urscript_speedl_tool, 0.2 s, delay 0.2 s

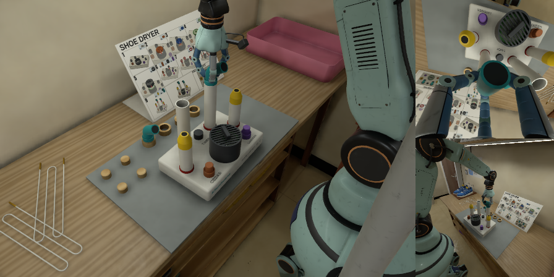R 14 487 766, 0 100 0, -82 0 -57, 26, tips 0 -20 146, 18 12 147, -18 11 146. Base. Camera 756, 0 70 71, 100 -1 0

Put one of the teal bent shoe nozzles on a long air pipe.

speedl(in_tool([0.000, -0.001, 0.006, 0.00, 0.00, 0.00]), a=5)
rq_move(207)
set_thumb([0.000, -0.040, 0.013])
set_index([0.048, 0.028, 0.015])
set_middle([-0.042, 0.020, 0.012])
set_base([0.000, 0.000, 0.00])
